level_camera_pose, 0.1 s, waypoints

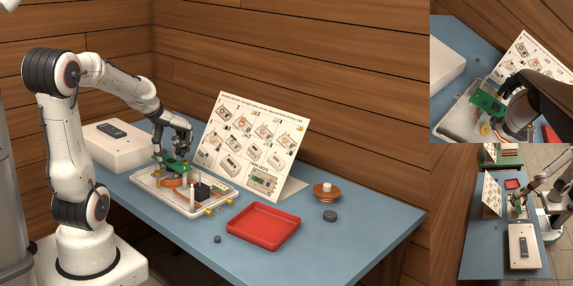R -144 673 1404, -1 100 0, 72 1 69, 62, tips 21 25 176, 33 108 179, 9 108 178, -14 57 94, -30 56 85. Base. Camera 787, 1 41 91, 100 -2 0
R464668601499600500572501569062t500500500i500500500m500500500r500500500l500500500 B500500500

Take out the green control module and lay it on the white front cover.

R464672601500600500572500570061m500499500r500500501l501500500 B500501500
